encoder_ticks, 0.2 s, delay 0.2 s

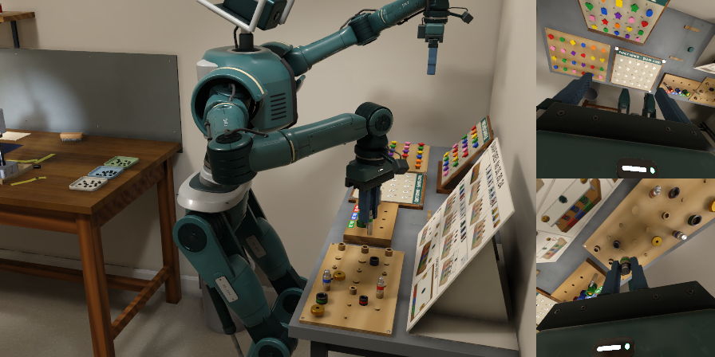R joints 76 73 -69 114 -91 99 -110, 398 -343 126, 0 -1 -100, -49 -87 0, 19. L joints 114 36 -83 74 -76 115 -137, 501 226 343, 0 0 -100, 0 -100 0, 110. Torso joints 393. Base. Camera 500 -1527 655, -25 90 -36, 97 26 -1
2910,2876,1264,3346,1011,3170,792,19,3345,2455,1105,2890,1184,3359,485,110,393,0,0,2048

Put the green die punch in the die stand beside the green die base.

2926,2695,1260,3366,998,3208,985,12,3345,2455,1105,2890,1184,3358,485,110,393,0,0,2048
